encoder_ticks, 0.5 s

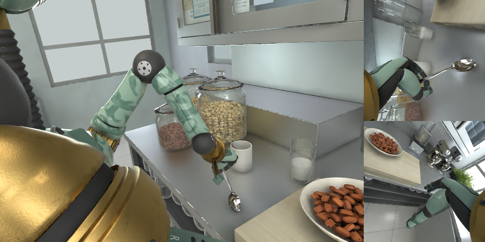R joints 146 69 83 111 101 98 -138, 346 -258 312, 0 0 -100, 100 0 0, 81, tips 13 -10 103, 18 89 104, 3 90 105. L joints 144 -1 6 121 91 47 -71, 380 277 108, -22 42 -88, -82 -56 -6, 2, tips 14 -27 90, 15 -47 92, 5 -37 59. Torso joints 757. Camera 341 -340 504, -10 93 -34, 99 7 -11
3714,2831,2996,3306,3192,3166,479,81,13,-10,103,18,89,104,3,90,105,3690,2042,2121,3420,3087,2588,1239,2,14,-27,90,15,-47,92,5,-37,59,757

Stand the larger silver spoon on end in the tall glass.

3715,2832,2997,3308,3193,3167,480,81,13,-10,103,18,89,104,3,90,105,3645,1976,2190,3275,3252,2745,1032,0,14,-28,90,16,-45,91,5,-36,59,757
